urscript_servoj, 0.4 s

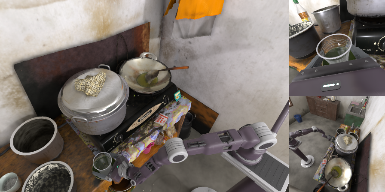R joints -54 87 8 60 51 -44 -34, 593 466 74, 84 34 -42, 37 -93 0, 100. Camera 186 570 1021, 46 -48 -75, -71 -71 1
servoj([-0.9435, 1.5162, 0.1412, 1.0393, 0.8859, -0.7738, -0.6012])
rq_move(24)

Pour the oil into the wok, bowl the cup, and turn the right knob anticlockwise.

servoj([-0.9456, 1.4053, 0.2204, 1.3287, 0.8071, -0.9550, -0.4949])
